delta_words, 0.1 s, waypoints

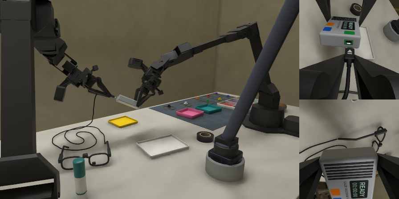R -47 205 746, -54 73 -43, 27 -33 -90, 55. L -144 165 714, 78 63 4, 31 -33 -89, 10. Camera 340, 0 24 97, 100 0 0

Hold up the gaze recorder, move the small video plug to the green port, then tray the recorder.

R near 1 tipaway 0 close 10 L right 5 down 2 away 2 close 9
